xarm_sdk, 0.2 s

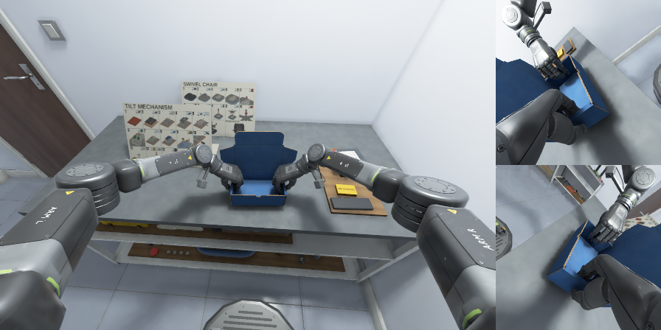R 559 -111 814, 8 1 -100, -3 100 0, 5, tips 15 36 124, 22 56 126, 4 57 124, -12 57 122, -28 57 109. L 546 96 814, 8 0 -100, -9 100 0, 5, tips 15 -36 124, 21 -55 126, 4 -56 125, -13 -57 122, -28 -57 110. Base. Head 4 45. Camera 82 3 1440, 69 5 -72, 6 -100 0
right.set_servo_cartesian([558.7, -111.3, 813.6, 179.8, 4.7, -178.5])
right.set_gripper_position(44)
right.move_thumb(15.2, 36.3, 123.8)
right.move_index(21.7, 55.5, 125.9)
right.move_middle(3.9, 57.1, 124.4)
right.move_ring(-12.2, 56.8, 122.2)
right.move_little(-27.9, 57.2, 109.5)
left.set_servo_cartesian([546.1, 96.4, 814.4, -179.8, 4.8, -174.8])
left.set_gripper_position(43)
left.move_thumb(15.1, -35.8, 124.2)
left.move_index(21.0, -54.8, 125.6)
left.move_middle(3.6, -56.3, 125.1)
left.move_ring(-12.6, -56.7, 121.9)
left.move_little(-27.5, -56.7, 109.8)
base.move(0.0, 0.0, 0.0)
head.move(3.6, 45.1)

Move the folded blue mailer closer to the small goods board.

right.set_servo_cartesian([559.1, -111.7, 813.7, 179.7, 4.8, -178.6])
right.set_gripper_position(0)
right.move_thumb(16.9, 52.1, 117.6)
right.move_index(20.1, 45.8, 121.6)
right.move_middle(4.1, 55.2, 123.3)
right.move_ring(-12.2, 53.7, 121.1)
right.move_little(-27.7, 56.0, 109.2)
left.set_servo_cartesian([546.6, 97.5, 814.5, -179.7, 4.8, -174.4])
left.set_gripper_position(0)
left.move_thumb(17.0, -53.3, 117.7)
left.move_index(20.4, -45.4, 121.9)
left.move_middle(3.9, -53.0, 123.5)
left.move_ring(-12.1, -52.7, 120.3)
left.move_little(-26.1, -53.6, 108.9)
base.move(32.1, -14.6, 0.8)
